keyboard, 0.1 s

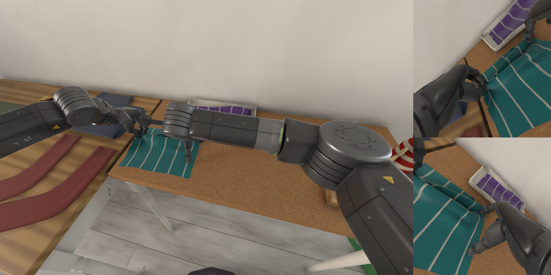R -61 435 362, -1 100 -5, 22 5 97, 96, tips 15 -11 123, 23 97 126, 6 109 125, -10 40 66, -21 39 60. L -254 410 404, 0 100 2, -33 2 -94, 0, tips 18 -53 119, 23 -65 125, 6 -55 124, -10 -43 56, -22 -42 51. Base. Head 12 36. Camera 453, -3 73 68, 100 4 0

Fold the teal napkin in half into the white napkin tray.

R> w1 x15 thumb 0 5 0 index 0 -3 -1 middle 0 -6 0
